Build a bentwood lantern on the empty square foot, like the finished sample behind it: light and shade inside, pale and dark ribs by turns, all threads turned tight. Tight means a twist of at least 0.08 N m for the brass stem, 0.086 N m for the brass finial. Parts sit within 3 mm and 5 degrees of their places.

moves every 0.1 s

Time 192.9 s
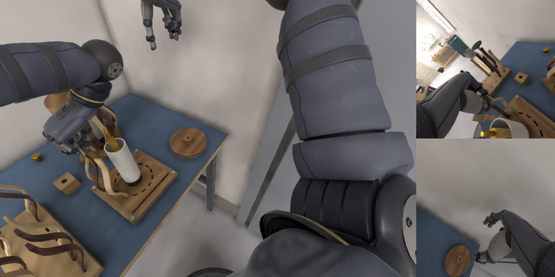C547 R470546388500600500554500584072t515503625i524590626m507590625r490540566l479539559e530506336 L424585320493600495578509562000t515461624i516447626m506455562r490457556l478459551e416521268

L502510502t506480492e499510504
L501510501e496512503
L500506500
hold
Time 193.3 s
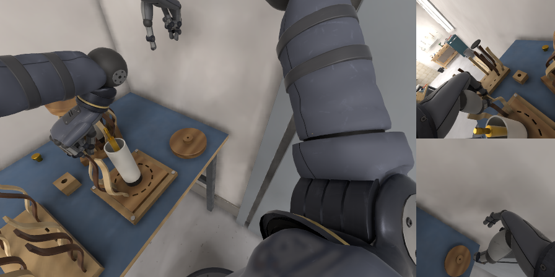C547 R470546388500600500554500584072t515503625i524590626m507590625r490540566l479539559e531506336 L425588320493600495578509562000t515461624i516447626m506455562r490457556l478459551e416525269

hold
hold
L500501500t503490497i502510497
Lt500501500i500501500
Lt500502500i500499500
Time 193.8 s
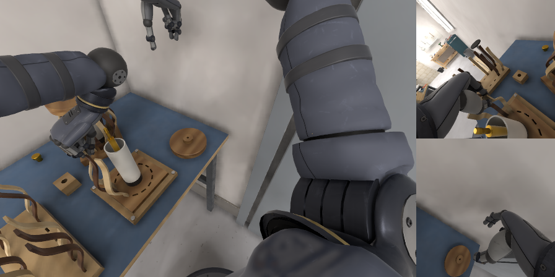C547 R470546388500600500554500584072t515503625i524590626m507590625r490540566l479539559e530506336 L425588320493600495578509562000t515462624i516446626m506455562r490457556l478459551e416525269

Lt500503500i499498500
Lt500503500i499495500
L500498500t501506499i499488499m500501503r500501502l500501501
L500487500t501509499i498480499m500501506r500503503l501503503e504489498
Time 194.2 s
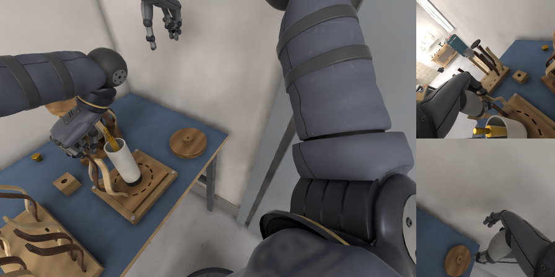C547 R470546388500600500554500584072t515503625i524590626m507590625r490540566l479539559e530506336 L425588320493600495578509562005t515468624i516441626m506455564r490458557l478459552e416525269

L500475499500501500500t500505500i498487499m500500505r500502506l500502505e507480495
L498471498500506500500i500496499m500502505r500501504e503477490
L494474496500512500500i500503500m500501504l500500502e493482487
L488483492500521499500m500500505r500500502l500499503e479486480
